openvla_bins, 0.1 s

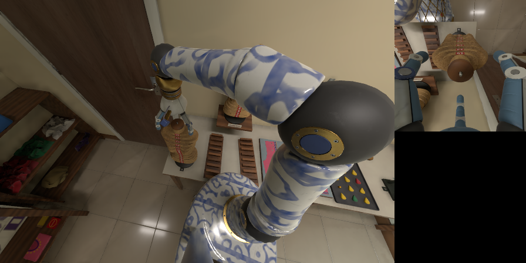R -81 -38 535, -2 53 85, -75 -57 34, 135, tips 0 -73 147, 66 38 147, -66 38 147. Base. Camera 830, 0 -53 -84

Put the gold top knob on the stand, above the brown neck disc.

131 122 122 128 129 129 213 128 130 128 126 127 127 130 127 127 128 128 128
